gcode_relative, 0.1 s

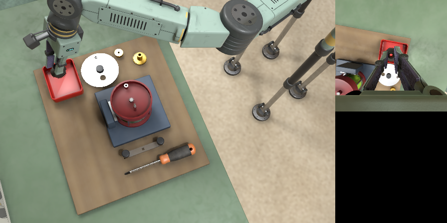R 951 -86 917, 33 2 -94, 5 -100 0, 14. Base. Camera 941 377 1752, -21 -25 -95, -88 48 7

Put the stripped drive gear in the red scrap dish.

G91 G1 X0.1 Y-0.7 Z-19.0 A0.0 B0.0 C0.0 S4.6
